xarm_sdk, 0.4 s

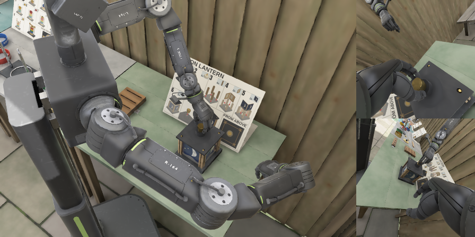R 504 -362 1054, 0 0 -100, -3 100 0, 18, tips 12 17 105, 13 61 105, 5 36 62, -8 33 55, -18 33 50. L 450 -29 993, -1 -1 -100, -29 96 -1, 35, tips 13 -15 105, 20 -64 106, 6 -63 105, -8 -33 55, -18 -33 50. Base. Camera 18 -743 2020, 27 59 -76, 91 -41 1
right.set_servo_cartesian([503.6, -362.3, 1053.9, 179.7, 0.0, -178.2])
right.set_gripper_position(195)
right.move_thumb(12.5, 17.4, 104.6)
right.move_index(12.8, 60.9, 105.2)
right.move_middle(5.5, 36.2, 62.4)
right.move_ring(-8.4, 33.3, 54.9)
right.move_little(-18.1, 33.0, 50.2)
left.set_servo_cartesian([450.3, -29.0, 993.0, -179.5, -0.5, -163.1])
left.set_gripper_position(373)
left.move_thumb(12.9, -15.2, 104.5)
left.move_index(20.5, -63.5, 105.6)
left.move_middle(5.5, -62.9, 105.3)
left.move_ring(-8.3, -33.4, 55.1)
left.move_little(-17.8, -33.0, 49.9)
base.move(0.0, 0.0, 0.0)

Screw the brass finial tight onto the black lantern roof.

right.set_servo_cartesian([503.5, -362.4, 1054.0, 179.8, 0.1, -178.2])
right.set_gripper_position(193)
right.move_thumb(12.6, 17.3, 104.6)
right.move_index(12.7, 61.0, 105.3)
right.move_middle(5.4, 36.2, 62.0)
right.move_little(-17.9, 33.0, 50.3)
left.set_servo_cartesian([451.3, -29.0, 992.6, -179.5, -0.3, -117.9])
left.set_gripper_position(372)
left.move_thumb(12.9, -14.6, 104.5)
left.move_index(20.5, -63.6, 105.6)
left.move_middle(5.5, -62.8, 105.3)
left.move_little(-17.3, -33.2, 49.6)
